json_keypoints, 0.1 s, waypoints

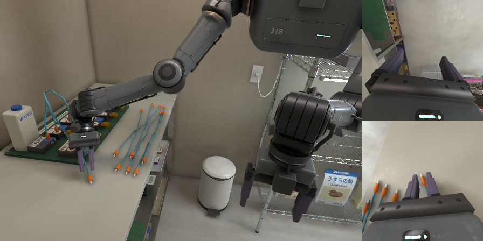R 429 -595 55, 51 39 -77, 61 -80 0, 22. L 534 -31 226, 0 0 -100, 0 100 0, 94. Base. Camera 905 -124 590, -84 -25 -48, -32 95 6
{"right": {"points": [368.1, -641.4, 147.2, 416.2, -578.5, 54.7, 441.5, -611.6, 54.7]}, "left": {"points": [534.4, -30.6, 345.5, 534.4, 26.4, 225.5, 534.4, -87.6, 225.5]}, "base": [0.0, 0.0, 0.000]}

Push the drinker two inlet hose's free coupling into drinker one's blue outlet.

{"right": {"points": [366.9, -641.4, 112.6, 413.8, -577.7, 20.0, 439.6, -610.3, 20.0]}, "base": [0.1, 0.0, 0.000]}
